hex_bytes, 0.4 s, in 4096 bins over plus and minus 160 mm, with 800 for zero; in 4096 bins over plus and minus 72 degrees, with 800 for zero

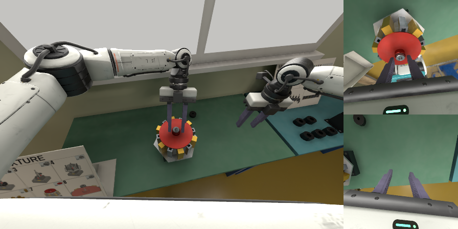R 336 434 285, 0 100 0, 100 0 -3, 54. L 18 408 246, -3 87 -50, 100 0 -6, 42. Base. Head 1 52. Camera 605, 0 79 62, 100 0 0

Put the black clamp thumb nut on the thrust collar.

B304239A780080489084B8097DF745800800800ACC800800800800800
